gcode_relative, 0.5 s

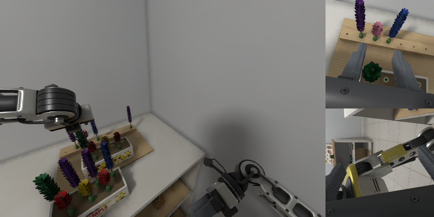R 270 -89 52, -30 85 -43, 50 -24 -83, 110. L 486 314 221, 61 43 -67, 56 -83 -2, 40. Base. Camera 131 -2 458, 90 -2 -44, -3 -100 0

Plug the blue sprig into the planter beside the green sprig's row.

T2 G91 G1 X78.4 Y7.3 Z-0.7 A-2.8 B1.4 C0.8 S35.9
